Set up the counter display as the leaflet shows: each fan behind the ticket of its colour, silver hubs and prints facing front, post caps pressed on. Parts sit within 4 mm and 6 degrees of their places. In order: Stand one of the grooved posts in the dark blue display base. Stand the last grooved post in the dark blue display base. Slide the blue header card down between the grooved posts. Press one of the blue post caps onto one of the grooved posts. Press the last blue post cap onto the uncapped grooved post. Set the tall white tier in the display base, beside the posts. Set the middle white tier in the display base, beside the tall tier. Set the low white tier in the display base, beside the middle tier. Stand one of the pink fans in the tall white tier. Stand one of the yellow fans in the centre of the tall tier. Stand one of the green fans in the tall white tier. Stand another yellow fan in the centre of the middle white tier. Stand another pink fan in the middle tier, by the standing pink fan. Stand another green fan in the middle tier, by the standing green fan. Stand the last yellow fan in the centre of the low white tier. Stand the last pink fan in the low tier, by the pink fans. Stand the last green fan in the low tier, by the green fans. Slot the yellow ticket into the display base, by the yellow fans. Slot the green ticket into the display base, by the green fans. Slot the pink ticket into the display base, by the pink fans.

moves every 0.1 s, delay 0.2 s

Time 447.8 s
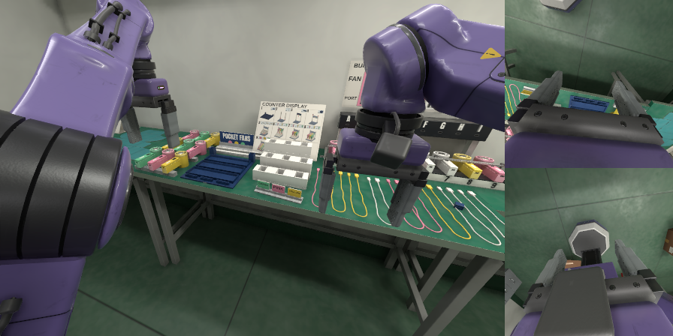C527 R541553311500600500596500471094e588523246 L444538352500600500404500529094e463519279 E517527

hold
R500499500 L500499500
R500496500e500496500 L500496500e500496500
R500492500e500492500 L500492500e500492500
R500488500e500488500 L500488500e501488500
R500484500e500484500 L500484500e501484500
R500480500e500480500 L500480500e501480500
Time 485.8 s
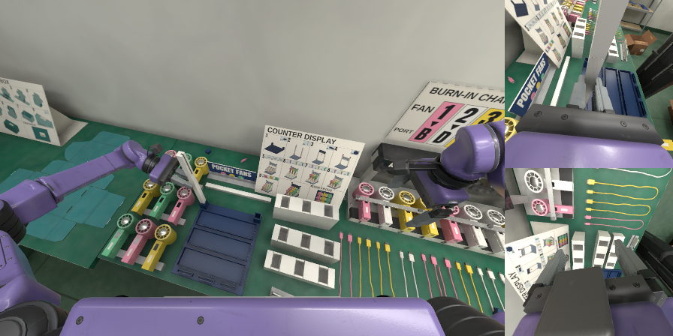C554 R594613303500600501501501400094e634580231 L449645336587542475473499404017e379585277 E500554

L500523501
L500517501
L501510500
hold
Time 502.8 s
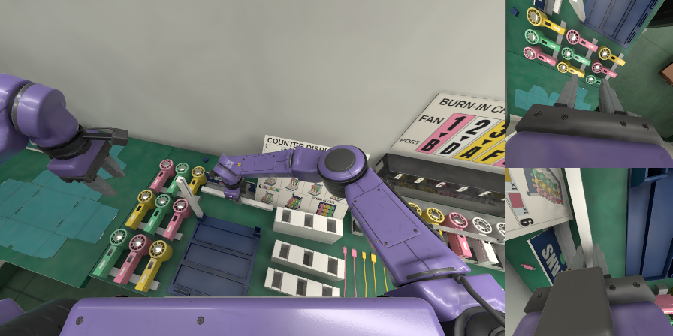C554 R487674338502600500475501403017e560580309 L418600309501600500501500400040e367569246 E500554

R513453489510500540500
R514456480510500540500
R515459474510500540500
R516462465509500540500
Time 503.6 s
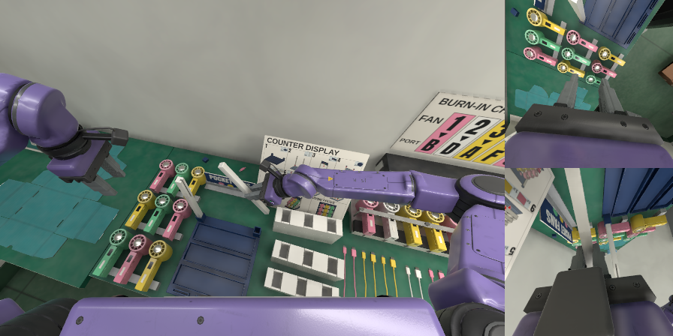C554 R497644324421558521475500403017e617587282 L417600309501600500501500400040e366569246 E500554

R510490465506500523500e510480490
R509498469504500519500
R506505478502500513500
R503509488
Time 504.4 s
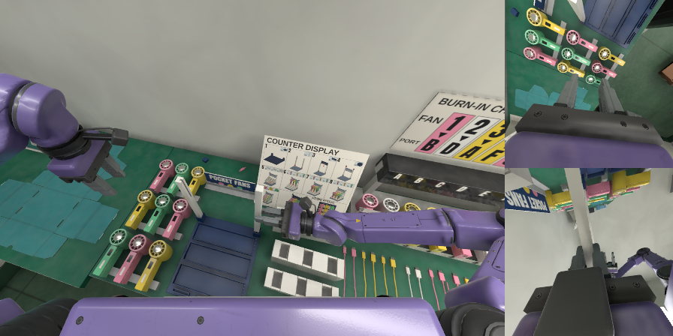C554 R502641307405520525474500403017e623584275 L417600309501600500501500400040e366569247 E500554

hold
hold
R500504500
R500508500
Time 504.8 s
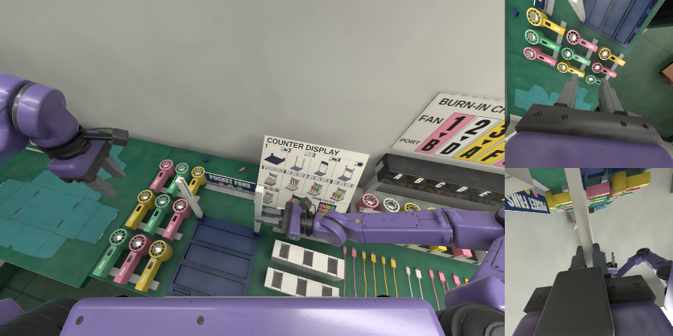C554 R503641307405520525474500403017e623584274 L418600309501600500501500400040e366569247 E500554

R500515500
R500521500
R500525500501500500500
R500525500
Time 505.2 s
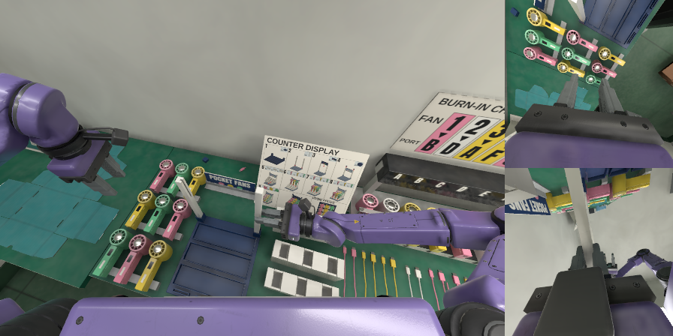C554 R503643307405520525474500403017e622585275 L418600309501600500501500400040e366569247 E500554

R500521500
R500516500
hold
R500504500
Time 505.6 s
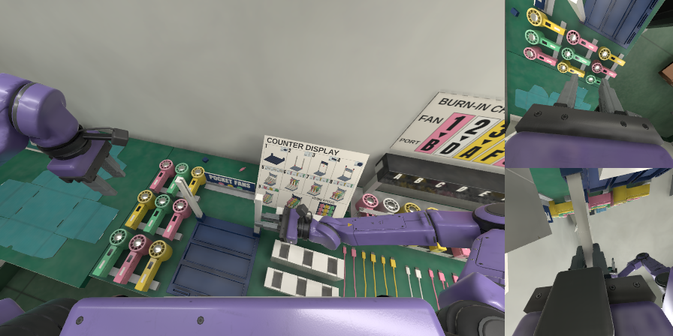C554 R503652307405520525474500403017e619589278 L417600309501600500501500400040e366569247 E500554

hold
hold
R500495500
R500488500
R499476500
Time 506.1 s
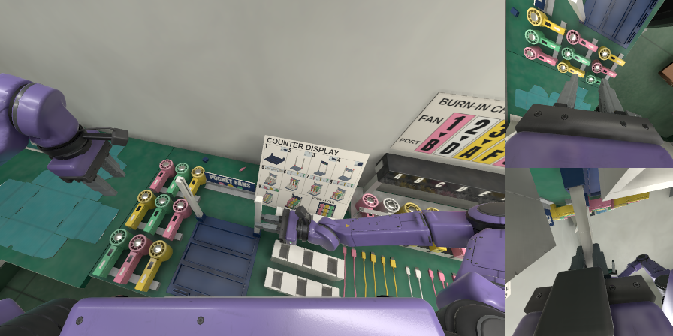C554 R503654307405520525474500403017e619590279 L418600309501600500501500400040e366569247 E500554

R499468500
R498464502
R495464505501498499500
R487465513503495495500
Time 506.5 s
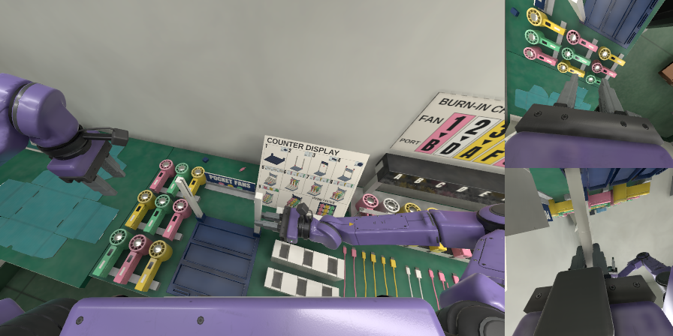C554 R503646307405520525474500403017e622586276 L418600309501600500501500400040e366569247 E500554

R478469523504493489500
R470480533505492481500
R467496540504493473500
R469518540501496467500
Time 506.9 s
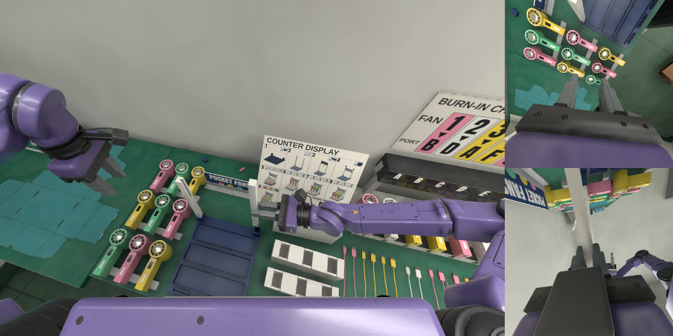C554 R499635311406525521479504402017e620580279 L417600309501600500501500400040e366569247 E500554

R475536536499500463500
R482549529496504461500
R488555523495507461500
R492558515493508461500
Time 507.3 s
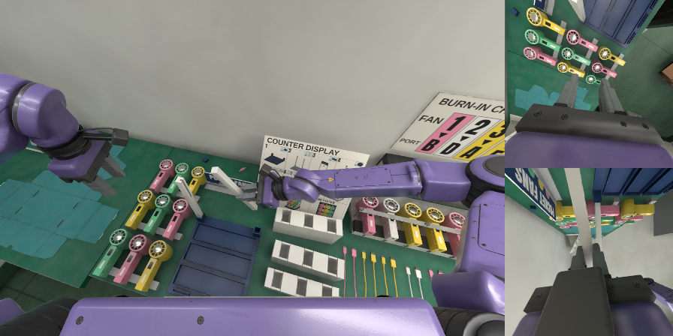C554 R488639324419557516489512401017e606573295 L418600309501600500501500400040e366569246 E500554

R494558509492508461500
R495554503490509461500
R496550498489509461500
R497546493488509463500
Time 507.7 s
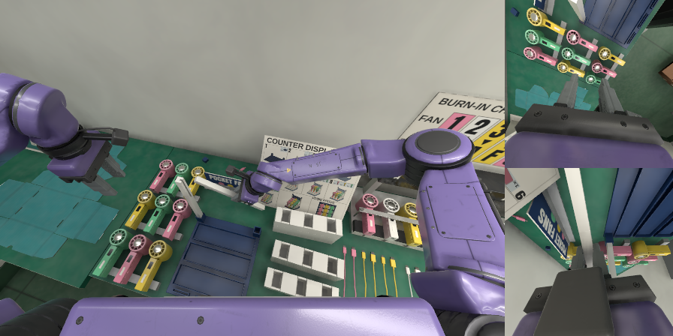C554 R483659331455588515486510401017e580571307 L418600309500600500501500400040e366569247 E500554

R497541490487508465500
R498537490489506472500
R498534491491504480500
R499528494495503489500
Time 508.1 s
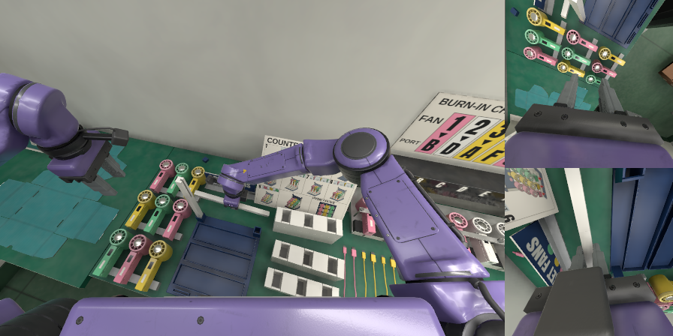C554 R482676330501600504479504402017e550575309 L418600309501600500501500400040e366569247 E500554

R499522497
R500516499
R501513500
R501509499
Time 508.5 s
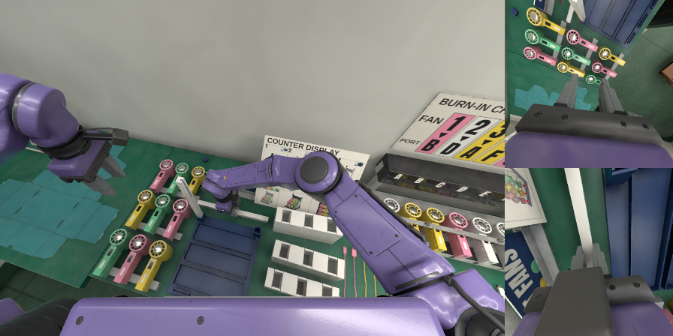C554 R482687327519598495475500403017e535586303 L418600309501600500501500400040e366569247 E500554

R500505500
hold
hold
hold
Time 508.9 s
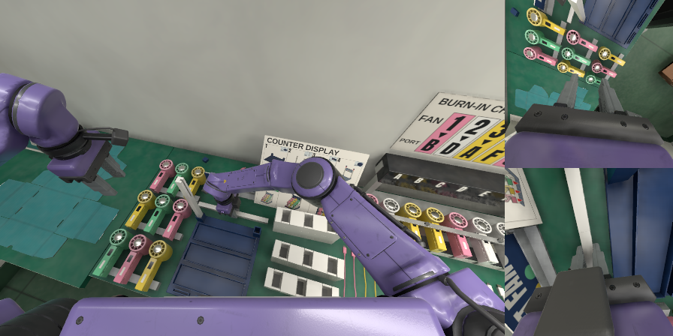C554 R482689327519598495475500403017e535588303 L418600309501600500501500400040e366569247 E500554

R500503500500500500519
hold
hold
hold
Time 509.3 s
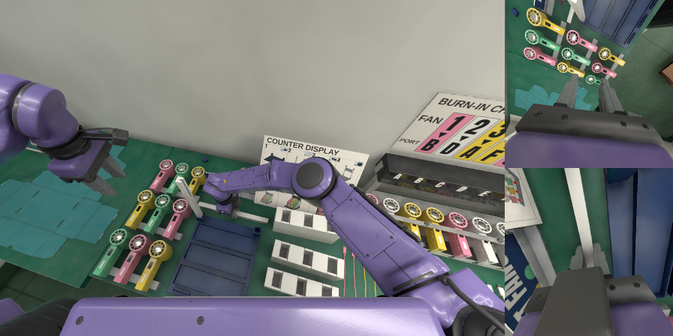C554 R482690328519598495475500403034e534588303 L418600309501600500501500400040e366569247 E500554

R500501499
R500496499
R499490499
R499480500501500502500
R499473501501500506500
R499472501503500514500
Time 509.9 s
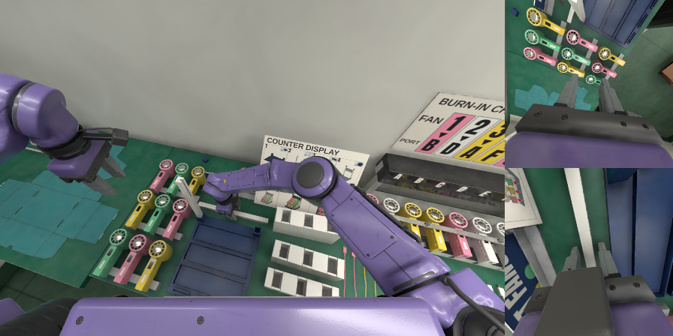C554 R482689327519598495475500403036e535587303 L418600309501600500501500400040e366569246 E500554

R497475502505500522500
R495480502508500530500
R493483501509500535500
R493485501509500537500
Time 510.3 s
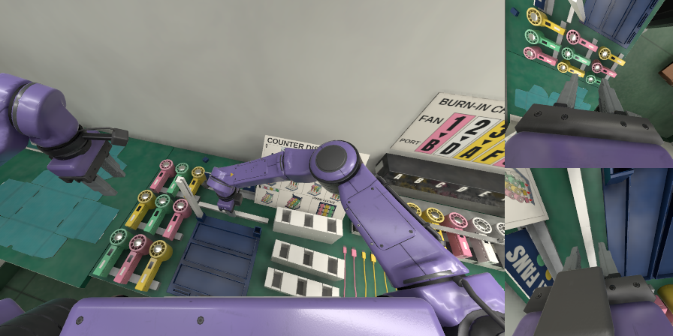C554 R481680328505600499475501403036e546579308 L418600309501600500501500400040e367569247 E500554

R493488500509500536500
R494495501507500531500
R495503500505500524500
R498510500503500514500
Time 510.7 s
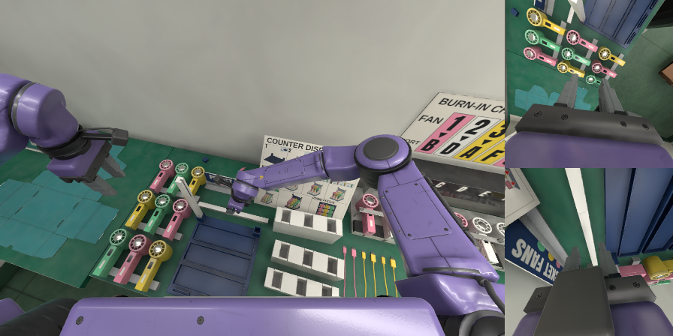C554 R478674328464593510475501403036e568579309 L418600309501600500501500400040e366569247 E500554

R499512500502500507500
R500509500
hold
hold
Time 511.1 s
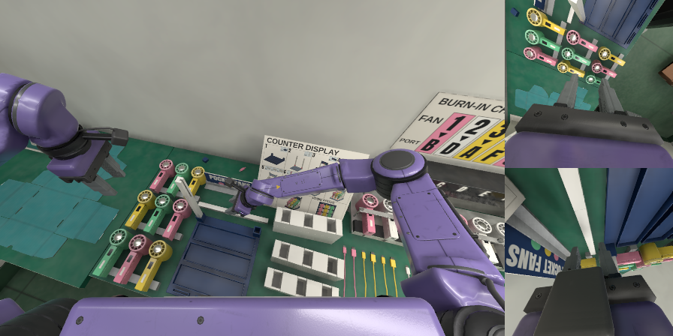C554 R477676328445582514475500403036e578587306 L418600309501600500501500400040e366569246 E500554

hold
R500500500
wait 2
R500505500
R500511500
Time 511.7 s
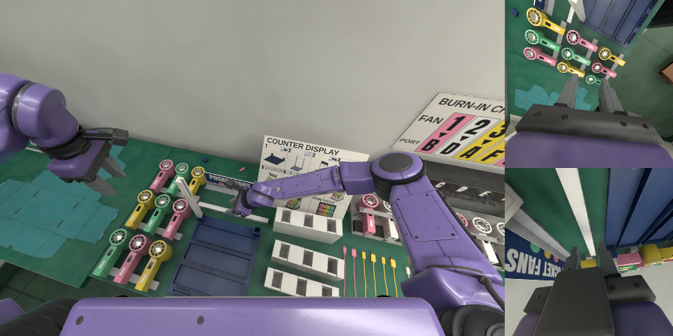C554 R477677328444582515475500403036e578587306 L418600309501600500501500400040e366569247 E500554

R500520500
R500525500
R501525500
R501521500
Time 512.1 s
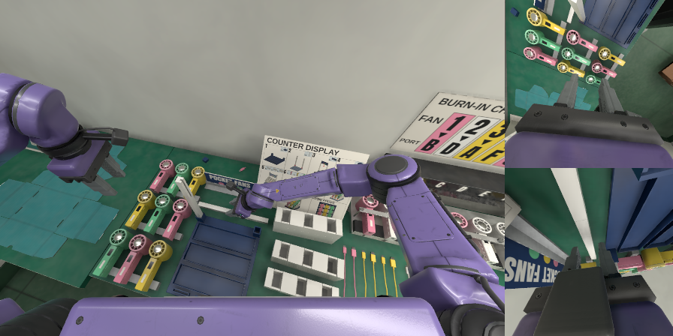C554 R477681329444582515475500403036e577589306 L418600309501600500501500400040e366569247 E500554

R500512499
R500505500
hold
hold
